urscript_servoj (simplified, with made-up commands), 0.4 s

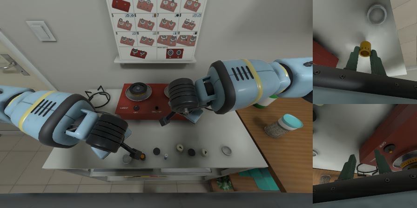R joints 131 25 -105 118 -107 95 -42, 479 -131 101, 32 -30 -90, 70 71 1, 44. L joints 122 33 -104 137 70 -98 153, 373 162 60, 23 26 -94, -75 67 0, 26. Torso joints 318. Base. Head 0 50. Camera 219 0 486, 64 0 -76, 0 -100 0
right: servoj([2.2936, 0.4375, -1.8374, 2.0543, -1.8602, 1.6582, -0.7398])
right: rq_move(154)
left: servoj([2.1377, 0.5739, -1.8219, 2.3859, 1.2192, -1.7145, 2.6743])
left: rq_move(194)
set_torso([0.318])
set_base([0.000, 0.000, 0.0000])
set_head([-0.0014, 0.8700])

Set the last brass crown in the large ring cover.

right: servoj([2.2345, 0.4006, -1.9068, 2.2421, -1.7993, 1.7220, -0.2295])
left: servoj([2.2492, 0.5747, -1.7713, 2.1840, 1.2764, -1.6116, 2.2162])
left: rq_move(208)
set_torso([0.321])
set_base([0.000, 0.000, 0.0002])
set_head([-0.0015, 0.8676])
